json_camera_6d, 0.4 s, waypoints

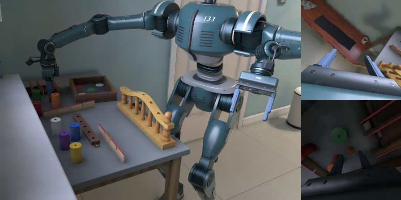R -468 -45 1348, -5 91 41, -19 -41 89, 44. L 300 39 876, -35 92 -17, -87 -25 42, 87. Base. Camera 586, 5 -91 -41
{"right": {"position": [-0.468, -0.045, 1.348], "rotation": [-0.980, 0.031, -0.199, -0.194, -0.409, 0.892], "gripper": 0.044}, "left": {"position": [0.300, 0.039, 0.876], "rotation": [-0.343, -0.293, -0.893, -0.873, -0.252, 0.418], "gripper": 0.087}, "base": [0.000, 0.000, 0.000]}

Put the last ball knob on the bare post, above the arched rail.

{"right": {"position": [-0.468, -0.011, 1.363], "rotation": [-0.980, 0.033, -0.197, -0.193, -0.410, 0.891], "gripper": 0.044}, "left": {"position": [0.254, 0.031, 0.897], "rotation": [-0.015, -0.128, -0.992, -0.977, -0.210, 0.042], "gripper": 0.044}, "base": [0.000, 0.000, 0.000]}
